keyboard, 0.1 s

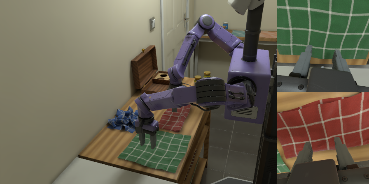R 162 770 1316, 0 100 0, 41 0 91, 49. L -6 762 988, 1 100 -1, 85 -1 -52, 46. Base. Camera 1642, -3 45 89, 100 7 0

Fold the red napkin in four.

R> f1 s6 x3 L> d2 f1 w12 e4 x3
